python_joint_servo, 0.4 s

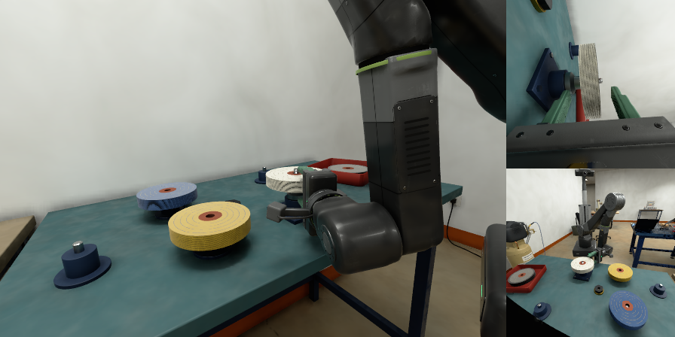R joints -40 62 126 -98 91 -82, 467 66 88, 75 -67 0, 0 0 100, 64. Torso joints 443. Camera 201 490 243, 69 -69 -22, -72 -69 -5
arm.servo_j([-0.703, 1.089, 2.194, -1.707, 1.594, -1.429])
arm.gripper.move(0.064)
torso.move(0.443)

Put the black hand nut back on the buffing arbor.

arm.servo_j([-0.889, 0.911, 2.222, -1.490, 1.510, -1.545])
